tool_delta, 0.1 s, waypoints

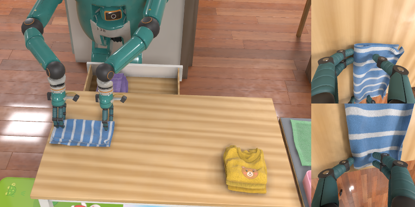R -372 1189 1164, -1 98 -22, -3 -22 -98, 43, tips 0 -30 145, 12 30 147, -12 30 147. L -180 1189 1156, -1 98 -21, -4 -21 -98, 44, tips 0 31 145, 12 -30 146, -12 -30 146. Base. Camera 1993, 1 68 73, 100 -2 0

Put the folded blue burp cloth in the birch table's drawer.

R500500502500500500502t500498500i500500500m500499500 L500500501500500500499t500500500i500500500m500501500 B500500500
